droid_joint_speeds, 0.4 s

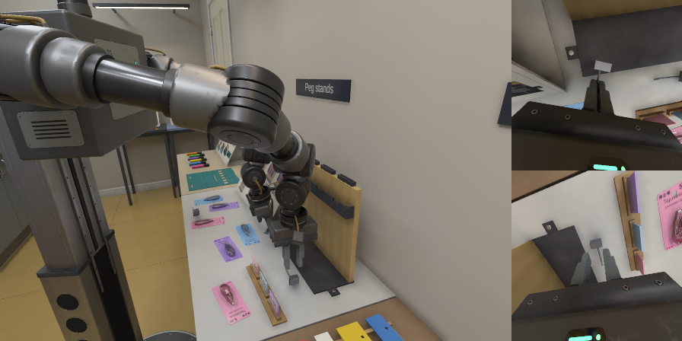R joints 79 10 -122 76 -55 -2 56, 530 -135 70, -1 0 -100, -98 -21 1, 24. L joints 74 4 -122 86 -52 -30 -14, 493 53 46, 27 -3 -96, -9 -100 0, 3. Torso joints 942. Base. Camera 448 -710 543, 0 94 -34, 100 -2 -5

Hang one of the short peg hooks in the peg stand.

[0.00, -0.01, 0.00, -0.03, 0.00, 0.02, -0.01, 0.78, 0.33, -0.20, 0.25, 0.52, -0.72, 0.12, 1.17, 1.00, -0.001, 0.000, 0.000, 0.000]
